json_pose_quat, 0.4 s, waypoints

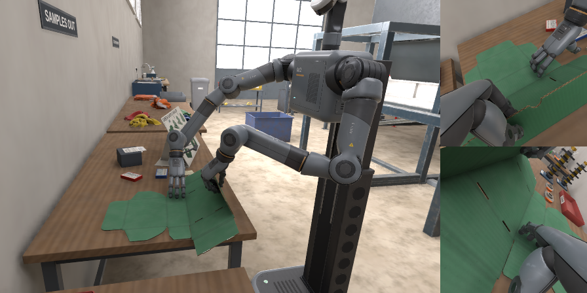R 593 -161 12, 0 -14 -99, 10 99 -14, 96, tips 17 -37 106, 32 130 106, 6 132 106, -21 131 104. L 478 64 121, -34 -26 -91, -94 9 32, 0, tips 17 -33 122, 23 -47 124, 6 -47 123, -12 -46 120. Base. Camera 696 970 563, -23 -93 -30, -97 23 4
{"right": {"position": [0.593, -0.161, 0.012], "rotation": [0.002, 0.050, 0.996, -0.070], "gripper": 0.096, "thumb": [0.017, -0.037, 0.106], "index": [0.032, 0.130, 0.106], "middle": [0.006, 0.132, 0.106], "ring": [-0.021, 0.131, 0.104]}, "left": {"position": [0.478, 0.064, 0.121], "rotation": [0.215, 0.675, -0.705, -0.024], "gripper": 0.000, "thumb": [0.017, -0.033, 0.122], "index": [0.023, -0.047, 0.124], "middle": [0.006, -0.047, 0.123], "ring": [-0.012, -0.046, 0.120]}, "base": [0.000, 0.000, 0.000]}

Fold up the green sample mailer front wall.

{"right": {"position": [0.593, -0.162, 0.004], "rotation": [-0.001, 0.050, 0.995, -0.087], "thumb": [0.017, -0.037, 0.107], "middle": [0.006, 0.131, 0.109]}, "left": {"position": [0.545, 0.059, 0.154], "rotation": [0.320, 0.661, -0.666, -0.129], "thumb": [0.020, -0.055, 0.114], "index": [0.023, -0.035, 0.118], "middle": [0.006, -0.044, 0.121], "ring": [-0.013, -0.044, 0.119]}}
